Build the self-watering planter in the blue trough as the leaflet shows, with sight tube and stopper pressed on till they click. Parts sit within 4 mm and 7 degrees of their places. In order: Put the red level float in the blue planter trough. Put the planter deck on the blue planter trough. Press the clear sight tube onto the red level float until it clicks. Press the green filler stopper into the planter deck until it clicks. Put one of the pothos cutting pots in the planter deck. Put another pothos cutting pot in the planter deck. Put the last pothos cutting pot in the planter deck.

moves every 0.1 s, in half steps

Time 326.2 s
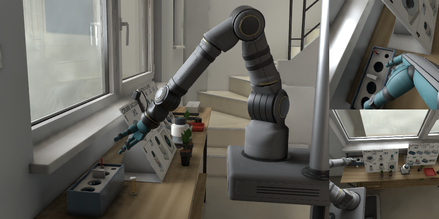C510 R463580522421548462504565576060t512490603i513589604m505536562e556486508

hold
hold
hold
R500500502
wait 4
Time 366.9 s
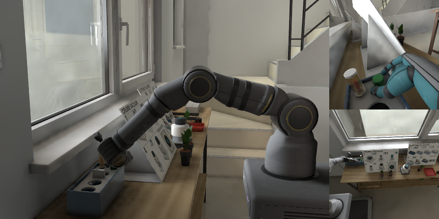C510 R456602542449560561577501564021t514515605i513562606m506537559e522527487

Rt499501500m499500503
R510486492
R531460476
R564442478498500498500
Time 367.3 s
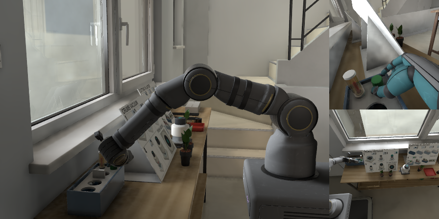C510 R457600541448560561577501564021t513516605i513563606m505537562e522524487

R602442502495498493500e555392491
R629456538492498490500e566392505
R641476569488498487500
R646490587486498487500
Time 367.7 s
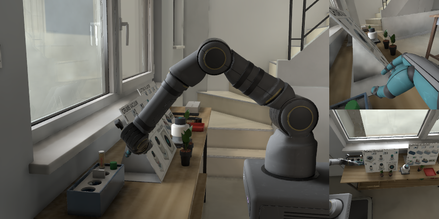C510 R475592544450564558576501565021t513516605i513563606m505537562e532507487

R644498594486498487500
R644498596486498487500
R644500596486498487500
R644500596486498487500
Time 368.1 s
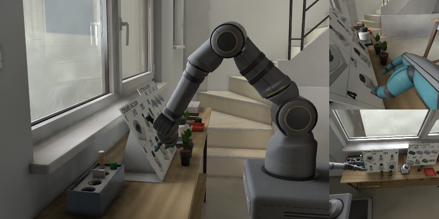C510 R499592559454572552575500566021t513516605i513563606m505537562e542497493

R644500594486498487500
R642500594486498487500
R642500594488498487500
R627506597488498487500
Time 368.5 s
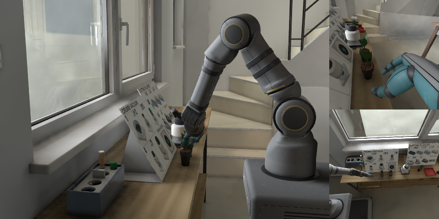C510 R522592575458579546574500568021t513516605i513563606m505537562e550493499

R603516598488496487500
R552526586490498490500
R489534563493498493500
R454532534
